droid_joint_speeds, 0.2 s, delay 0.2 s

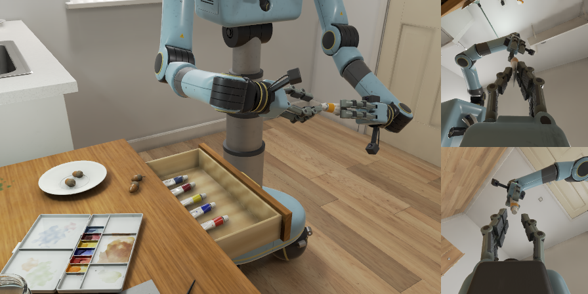R joints 23 19 78 92 -94 140, 498 -162 263, 3 96 -29, -74 22 64, 28. L joints 34 -8 34 100 -92 -140, 501 -64 233, -3 -96 29, 91 9 41, 10. Torso joints 449. Camera 1124 -780 589, -76 46 -45, 52 86 0

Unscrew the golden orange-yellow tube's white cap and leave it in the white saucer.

[-0.01, -0.17, 0.00, -0.17, 0.04, -0.01, 0.76, 0.00, 0.00, 0.01, 0.00, 0.00, 0.00, 0.92, 0.000]
